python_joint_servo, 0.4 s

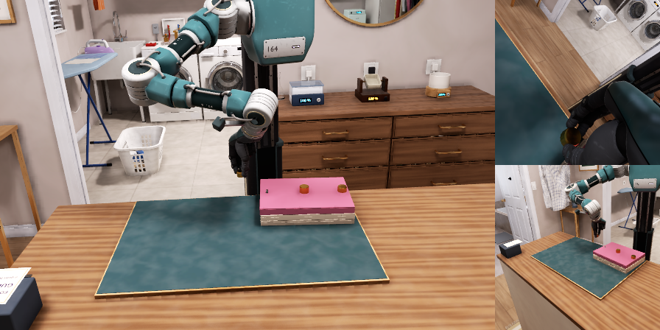R joints 55 51 -77 107 92 -108 -131, 346 -200 1017, 0 0 -100, -99 -15 0, 16, tips 14 28 124, 23 60 125, 6 58 125, -10 43 56, -22 41 51. Torso joints 885. Base. Camera 1405 -462 1495, -89 24 -39, 27 96 -4
arm.servo_j([0.964, 0.888, -1.348, 1.871, 1.611, -1.879, -2.279])
arm.gripper.move(0.016)
arm.move_thumb(0.014, 0.028, 0.124)
arm.move_index(0.023, 0.060, 0.125)
arm.move_middle(0.006, 0.058, 0.125)
arm.move_ring(-0.010, 0.043, 0.056)
arm.move_little(-0.022, 0.041, 0.051)
torso.move(0.885)
base.move(0.000, 0.000, 0.000)

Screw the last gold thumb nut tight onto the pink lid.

arm.servo_j([1.202, 0.645, -1.692, 1.809, 1.600, -1.821, -2.441])
arm.gripper.move(0.001)
arm.move_thumb(0.016, 0.043, 0.120)
arm.move_index(0.022, 0.051, 0.122)
arm.move_middle(0.006, 0.052, 0.122)
arm.move_ring(-0.010, 0.043, 0.055)
arm.move_little(-0.021, 0.041, 0.052)
torso.move(0.884)
